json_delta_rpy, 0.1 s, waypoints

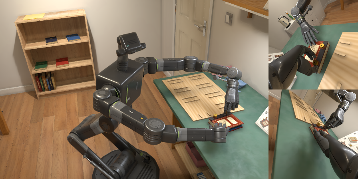R 613 14 -6, -1 23 -97, -10 97 23, 29, tips 55 104 74, 26 143 96, 4 153 102, -18 145 97, -40 123 85. L 623 219 60, 0 0 -100, -17 99 0, 28, tips 15 -25 125, 24 -68 125, 7 -68 125, -10 -40 64, -21 -39 57. Base. Camera 758 -1066 955, -44 74 -51, 88 48 -6

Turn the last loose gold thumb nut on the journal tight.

{"right": {"position": {"x": -1.0, "y": -3.5, "z": -11.0}, "rotation": {"roll": -3.8, "pitch": 0.1, "yaw": 0.0}, "grip": 0.15, "thumb": {"thumb_x": -0.1, "thumb_y": 0.0, "thumb_z": 0.2}, "index": {"index_x": 0.0, "index_y": -0.1, "index_z": 0.1}, "middle": {"middle_x": 0.0, "middle_y": -24.1, "middle_z": 18.9}, "ring": {"ring_x": 0.1, "ring_y": -0.1, "ring_z": -0.1}, "little": {"little_x": -0.1, "little_y": 0.0, "little_z": 0.0}}, "left": {"position": {"x": 1.1, "y": 1.7, "z": -1.4}, "rotation": {"roll": 0.2, "pitch": 0.2, "yaw": 34.3}, "thumb": {"thumb_x": 0.2, "thumb_y": 0.3, "thumb_z": -0.8}, "index": {"index_x": 0.0, "index_y": 0.6, "index_z": 0.0}, "middle": {"middle_x": 0.0, "middle_y": 0.7, "middle_z": -0.8}, "ring": {"ring_x": -0.1, "ring_y": 0.3, "ring_z": 2.5}, "little": {"little_x": 0.8, "little_y": 0.1, "little_z": 3.4}}, "base": {"forward": -0.1, "left": -0.1, "turn_left": 0.0}}
